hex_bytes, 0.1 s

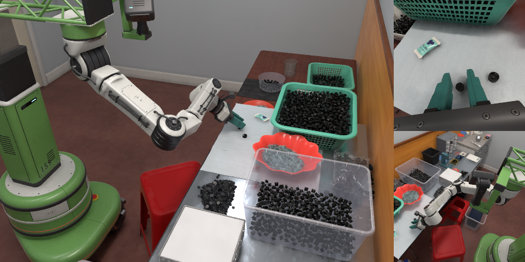R 172 852 1321, 76 64 7, 9 0 -100, 28. Camera 1606, -1 56 83, 100 2 0

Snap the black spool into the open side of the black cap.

7E97FB80E800800800B32
